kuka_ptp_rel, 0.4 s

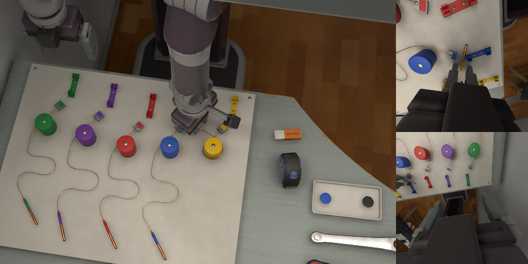R joints -2 11 34 126 0 9 2, 304 -182 201, 0 0 -100, 0 -100 0, 94. L joints -19 58 20 102 161 -3 98, 360 89 28, -6 4 -100, -86 51 7, 21. Torso joints 830. Base. Camera 774 149 1117, -34 -5 -94, -14 99 0

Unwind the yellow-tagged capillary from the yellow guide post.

L: PTP_REL {A1 0.04, A2 0.79, A3 1.36, A4 -1.92, A5 -1.10, A6 0.21, A7 1.06}
